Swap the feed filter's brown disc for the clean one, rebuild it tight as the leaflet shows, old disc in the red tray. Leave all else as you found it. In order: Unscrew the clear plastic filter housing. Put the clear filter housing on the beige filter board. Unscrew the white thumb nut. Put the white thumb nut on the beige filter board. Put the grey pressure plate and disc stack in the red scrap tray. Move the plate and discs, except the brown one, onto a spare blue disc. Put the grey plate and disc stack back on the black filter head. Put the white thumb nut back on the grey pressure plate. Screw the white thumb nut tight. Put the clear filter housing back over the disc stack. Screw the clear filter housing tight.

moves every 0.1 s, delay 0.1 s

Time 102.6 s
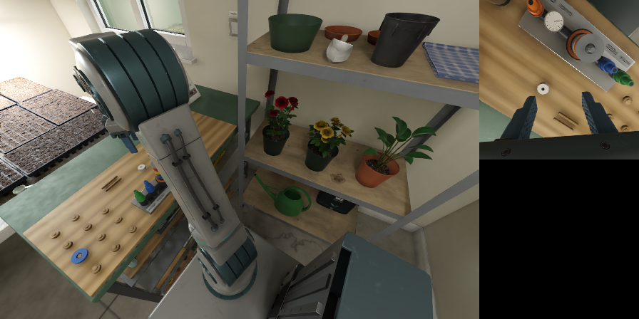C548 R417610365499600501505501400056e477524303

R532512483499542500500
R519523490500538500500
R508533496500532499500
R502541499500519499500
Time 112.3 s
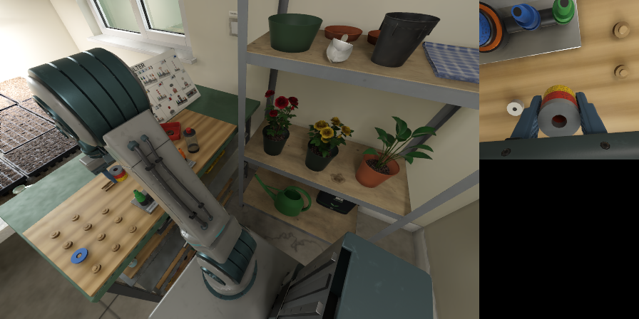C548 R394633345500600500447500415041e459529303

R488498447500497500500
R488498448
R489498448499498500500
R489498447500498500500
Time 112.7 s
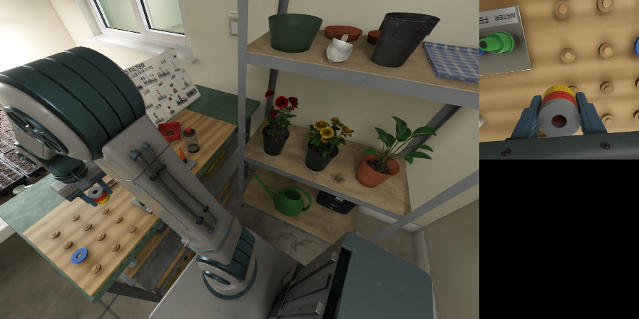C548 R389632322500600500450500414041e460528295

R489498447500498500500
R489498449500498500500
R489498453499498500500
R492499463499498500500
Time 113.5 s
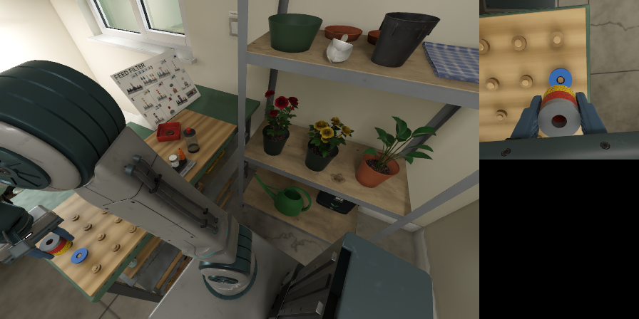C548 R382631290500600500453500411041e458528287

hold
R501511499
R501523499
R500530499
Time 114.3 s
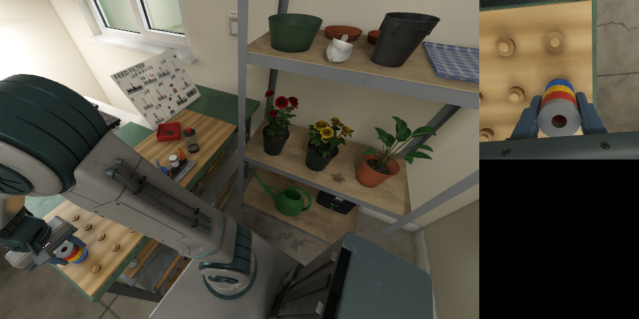C548 R382646289500600500453500412041e451532288

R501507500
hold
R500501500
hold
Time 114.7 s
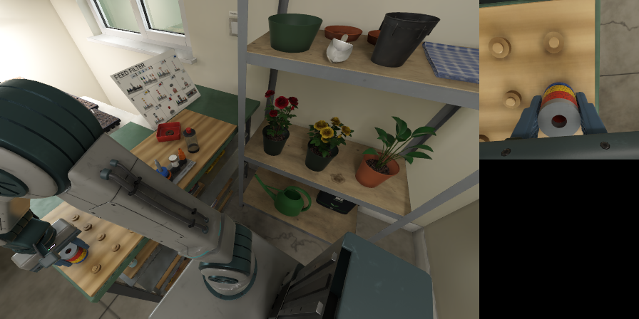C548 R382649289500600500453500412041e450532288

hold
R500501500500500500510
R500501500500500500509
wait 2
R500501500
R500504500
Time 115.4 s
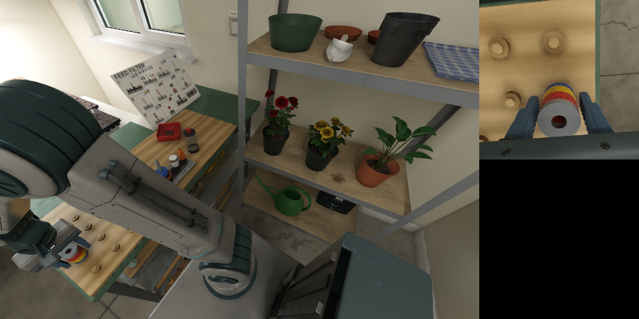C548 R382649289500600500453500412050e449532288

R500505500
hold
hold
hold
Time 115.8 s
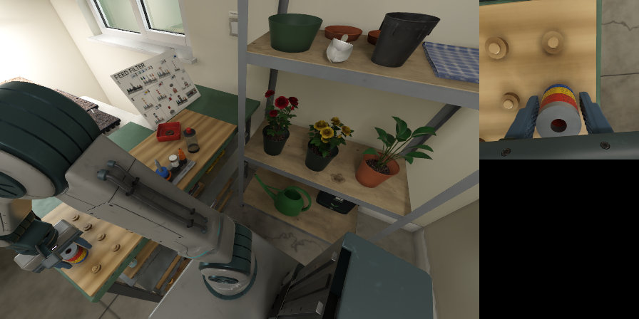C548 R382650289500600500453500412050e449533288

R500500500500500500460
R500500500500500500460
R500500500500500500490
R500500500500500500490
R500500500500500500490
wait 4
R500487501
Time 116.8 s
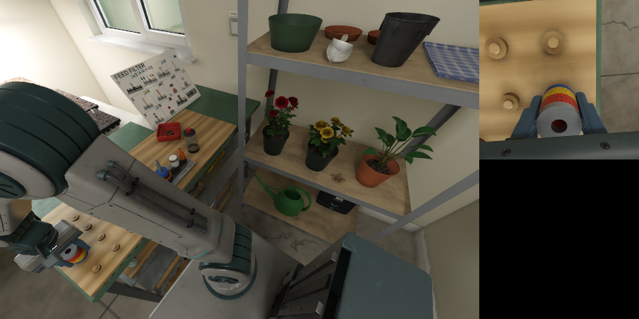C548 R382650289500600500453500412041e449533288

R502474503
R507466510
R513465519
R519468528
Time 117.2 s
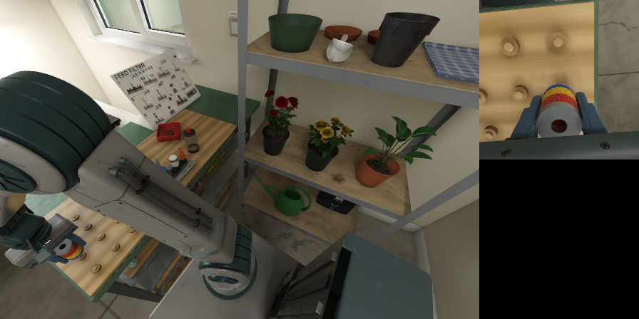C548 R384639292500600500453500412041e458528289

R523474535
R525478538
R526479538
R526479538
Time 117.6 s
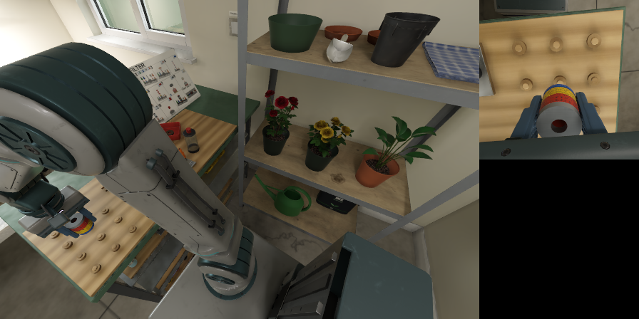C548 R394628307500600500453500411041e470524291

R526481539
R526483540
R527484540
R528485541
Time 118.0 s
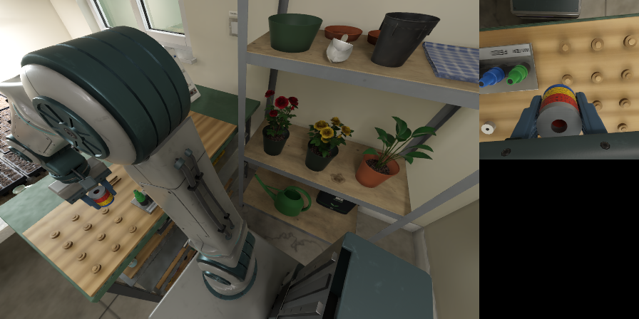C548 R405620325500600500453500411041e479522292

R527487541
R527489541
R527492541
R527496540
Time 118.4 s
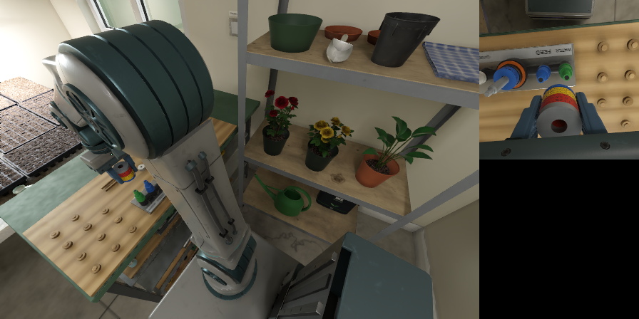C548 R417614343500600500453500411041e483521293

R525500538
R519502530
R513502520500500500500
R507501510
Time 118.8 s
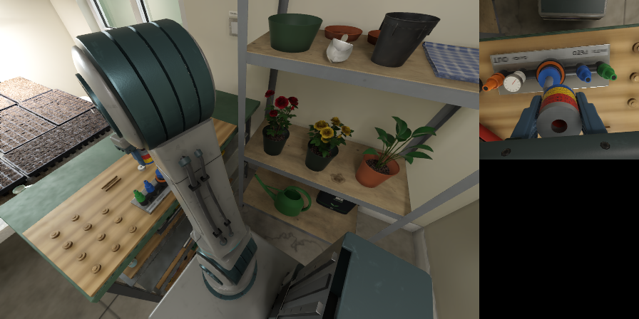C548 R427615357500600500454500411041e482522296

hold
hold
hold
hold
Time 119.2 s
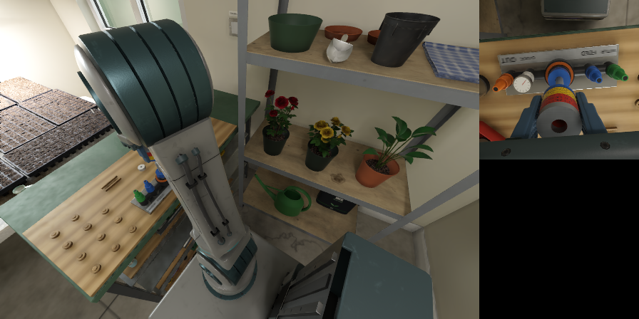C548 R428615359500600500454500411041e482522297

R499508500
R499516500
R500519500
R500519500
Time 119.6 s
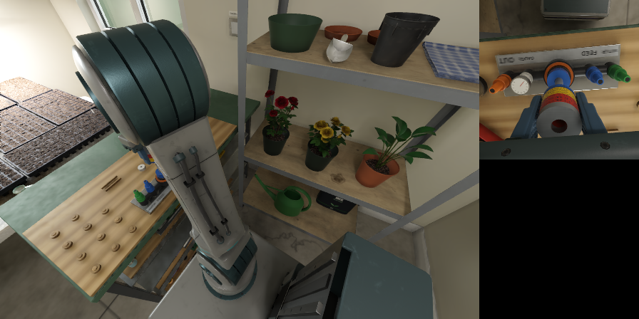C548 R428619359500600500454500411041e480523298

R500519500
R500520500
R500522500
R500520500
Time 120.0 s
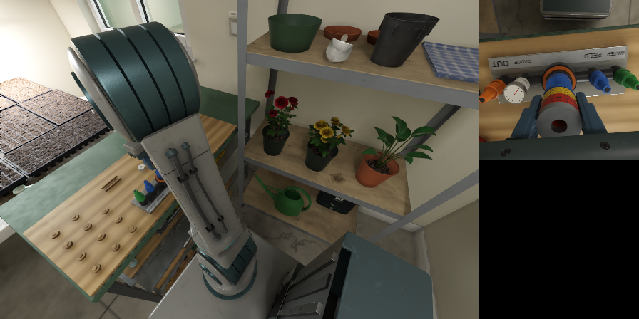C548 R428628359500600500453500412041e477524301

R500515500
R500512500
R500506500
R500502500
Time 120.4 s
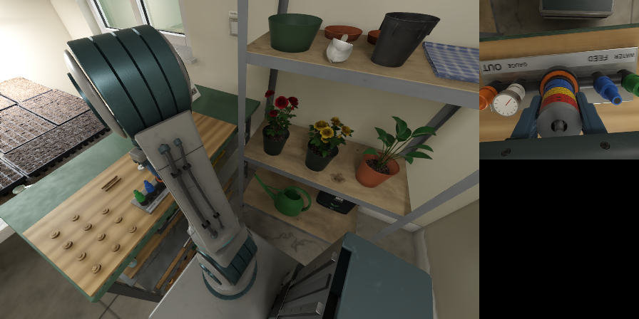C548 R428634359500600500454500411041e474524302

hold
hold
R500500500500500500513
hold
hold
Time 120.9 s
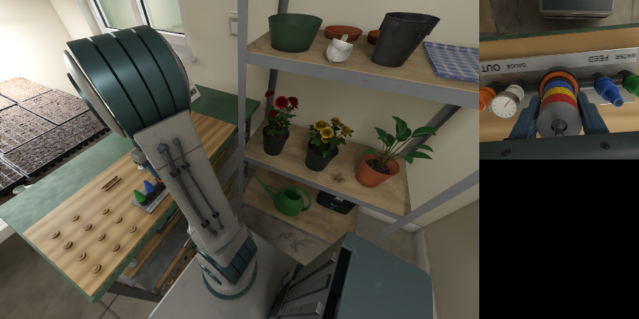C548 R428634359500600500454500411054e474524303

hold
R500492500
R500478500
R501466500500489500500
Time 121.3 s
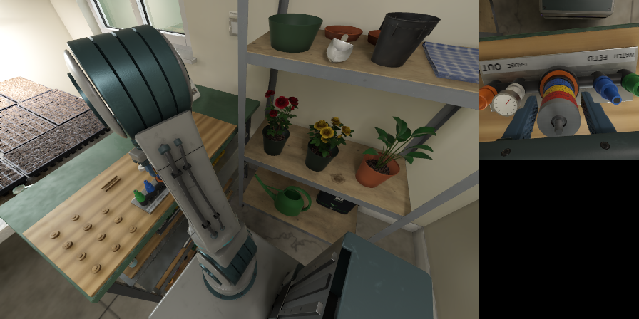C548 R428630359500600500453500412054e476524301

R501458500500470500500
R497461502500460500500
R490471506500463500500
R478483512500462499500
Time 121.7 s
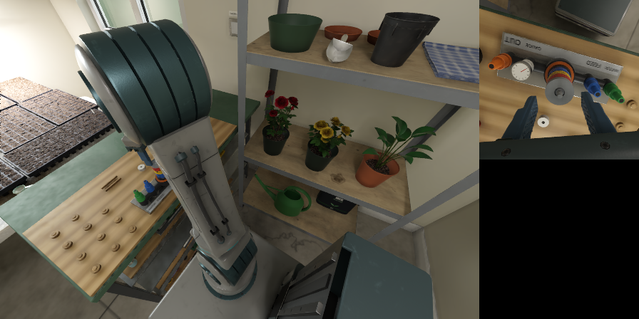C548 R426614360499600500501500400054e481522298

R465493519500455499500
R457500523500449500500
R454505524500447500500
R458513522500447500500
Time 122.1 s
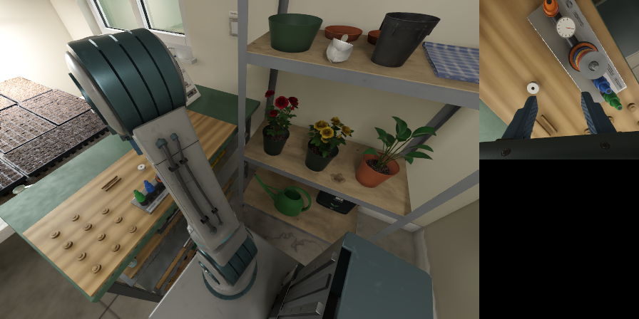C548 R409613369500600500568500427054e468527309

R464524519500447500500
R474535514500448501500
R486544508500448501500
R495543504500454500500e490512517
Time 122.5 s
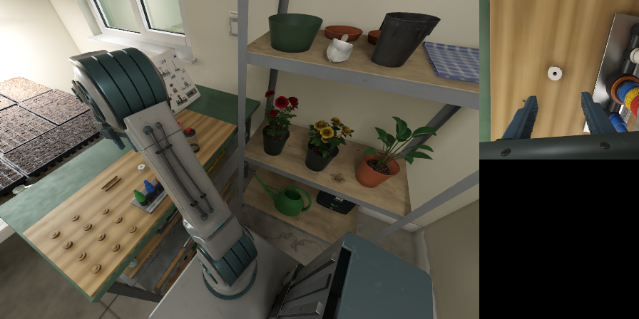C548 R398627375500600500600500497054e459535321

R498535501500464500500
R499522499500477501500
R501509499500490501500
hold
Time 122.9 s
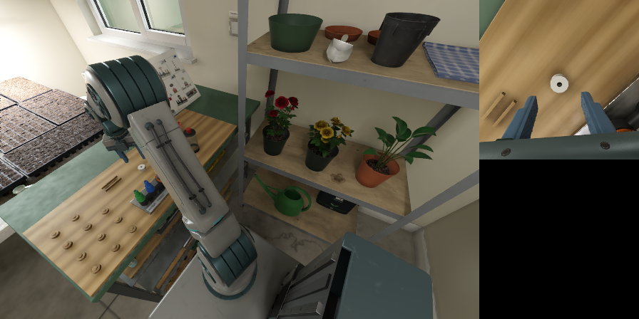C548 R397638375500600500594500533054e458538325

hold
hold
R500509501500501500490
R500518502
R500525502
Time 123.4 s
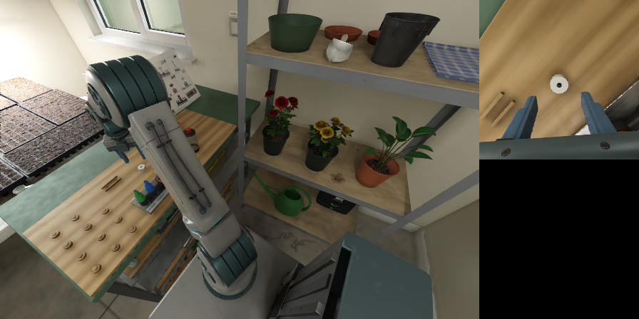C548 R397640376500600500595500533044e456539326

R500527501
R500524500
R500517500
R500508500
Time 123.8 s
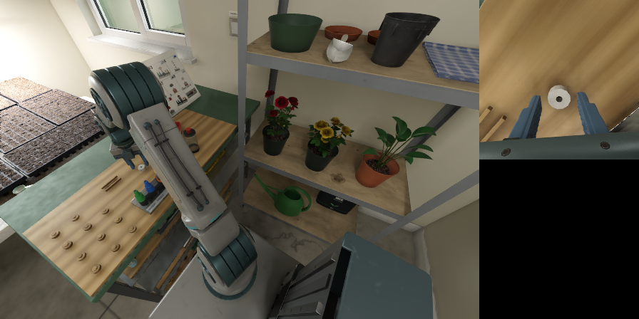C548 R397651376500600499595500533044e454543329

R500502500
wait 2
R500500500500500500460
R500500500500500500460
R500500500500500500460
hold
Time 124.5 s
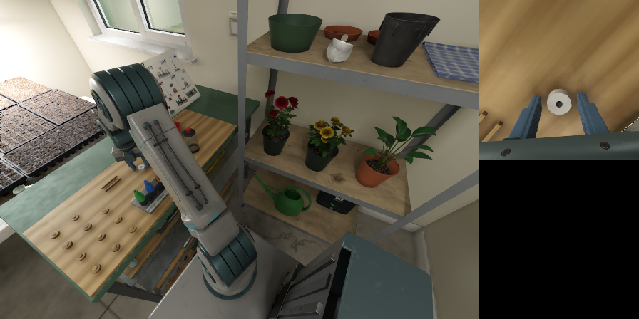C548 R397652376500600500595500533038e454543329

R500500500500500500461
hold
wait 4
R501486500
R501471499
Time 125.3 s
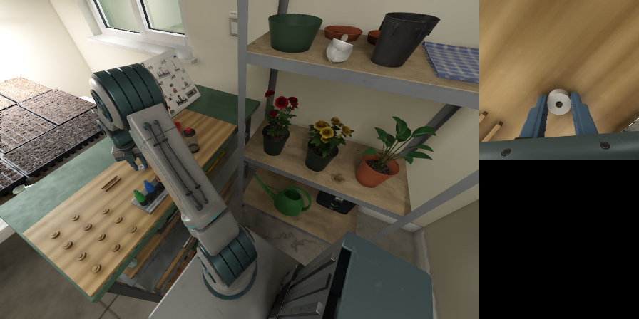C548 R397652376500600500595500533028e454542329

R500458499500501500500
R500452499500502500500
R503448499500502500500
R507448496500502500500
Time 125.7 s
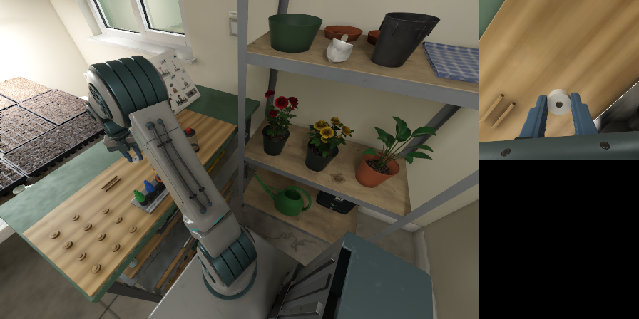C548 R398633376500600500595500531028e460536323

R515456491
R525467486500502499500
R535480481
R542491477499502500500
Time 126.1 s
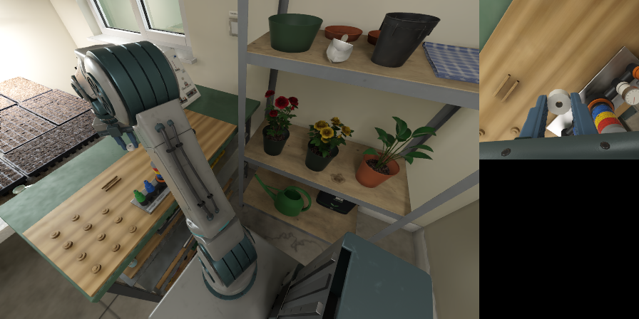C548 R406615371500600501596500528028e471528313

R544498475499502500500
R542501477500502500500
R533504481500502500500
R523505487
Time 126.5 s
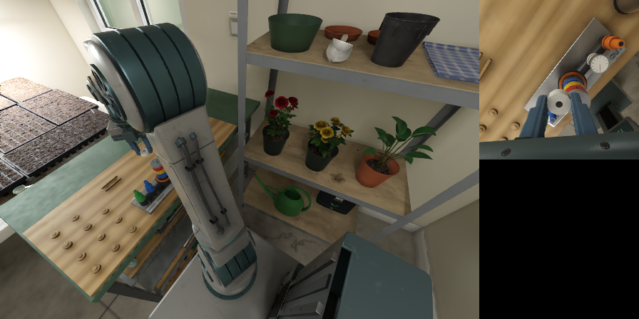C548 R424614361499600500597501525028e482522300

R511504494
hold
R501500500
hold
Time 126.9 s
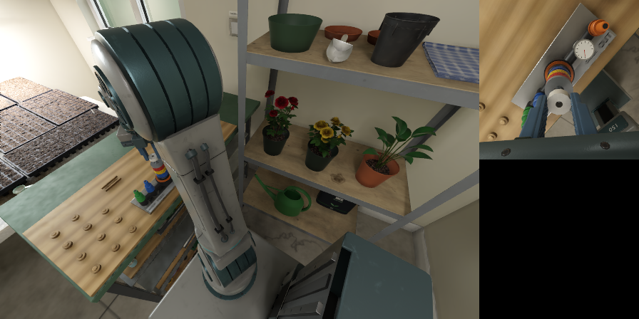C548 R428616358500600500597500525028e484522299

R500500500
R499503501
R499506501
R500507501
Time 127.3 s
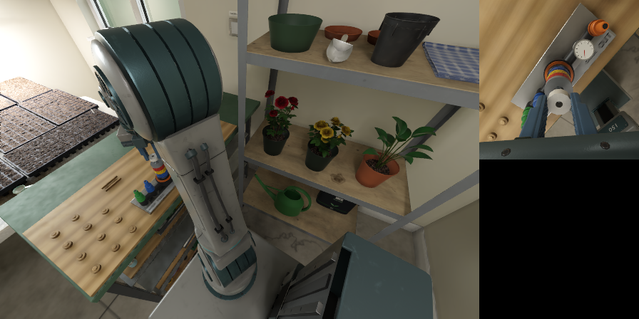C548 R428617359500600500597500525028e484522299

R500507500
R500508500
R500507500
R500504500
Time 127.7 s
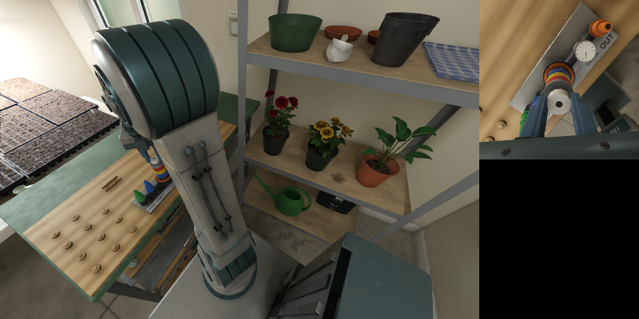C548 R428620359500600500597500525028e483522300

hold
hold
R500502499500523500500
R500502499500546500500
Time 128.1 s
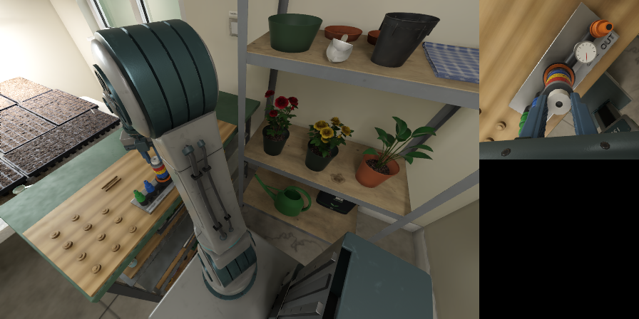C548 R428620359500600500598500521028e483522300

R500502499500554500500
R500502499500554500500
R500502500500555500500
R500502500500555500500
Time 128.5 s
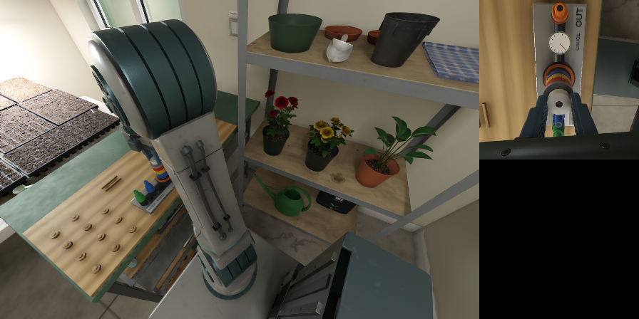C548 R428620359500600500583500445028e482522300

R500502500500555500500
R500502500500555500500
R500501500500555500500
R500501500500555500500
